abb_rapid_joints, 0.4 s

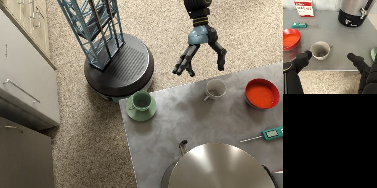R joints -59 93 -70 129 147 31 37, 685 -170 994, 56 -60 -57, -73 -69 0, 101, tips 0 -63 176, 30 125 157, 0 62 178, -30 125 157. Torso joints 668. Camera 697 -660 1749, -23 31 -92, 85 52 -4
MoveAbsJ [-58.9,92.6,-70.3,128.6,146.9,31.1,36.8], vmax, fine, tool0;
g_MoveTo 101.4;
Set_thumb [0.0,-63.1,175.8];
Set_index [30.3,124.7,157.0];
Set_middle [0.0,61.5,178.4];
Set_ring [-30.3,124.5,156.9];
Set_torso [668.0];

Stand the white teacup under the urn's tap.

MoveAbsJ [-59.0,93.0,-69.2,124.0,146.8,28.0,37.8], vmax, fine, tool0;
g_MoveTo 102.7;
Set_thumb [0.0,-63.5,175.8];
Set_index [30.3,124.1,157.9];
Set_middle [0.0,62.3,178.3];
Set_ring [-30.3,124.5,157.7];
